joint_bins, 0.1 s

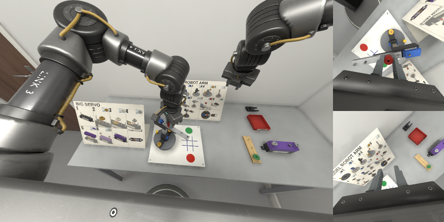R joints 133 21 -130 112 -68 2 23, 578 -264 406, 43 -25 -87, -51 -86 0, 32. L joints 109 0 -110 109 -68 11 143, 432 18 263, 2 4 -100, 82 57 4, 24. Torso joints 835. Base. Head 5 50. Camera 127 6 726, 64 6 -77, 9 -100 0

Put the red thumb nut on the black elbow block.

128 128 128 128 128 128 128 74 130 126 125 128 131 129 86 1 128 128 128 128 128 128
